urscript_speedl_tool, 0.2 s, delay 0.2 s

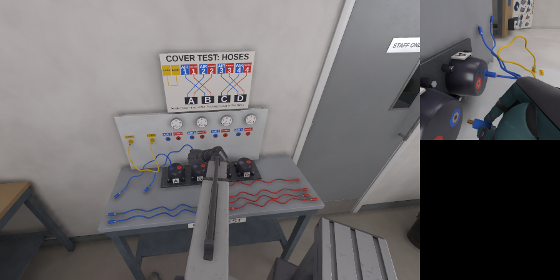R -86 709 811, -8 64 77, -99 1 -11, 0, tips 17 39 121, 16 61 122, 6 34 82, -8 31 76, -17 28 71. Base. Head -64 35. Camera 1696, 0 58 82, 100 0 0

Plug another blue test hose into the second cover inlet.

speedl(in_tool([0.037, 0.001, 0.027, 0.02, 0.00, -0.02]), a=5)
rq_move(255)
set_thumb([0.000, 0.000, 0.000])
set_index([0.000, 0.000, 0.000])
set_middle([0.000, 0.000, 0.000])
set_ring([0.000, 0.000, 0.000])
set_little([0.000, 0.000, 0.000])
set_base([0.000, 0.000, 0.00])
set_head([0.00, 0.00])
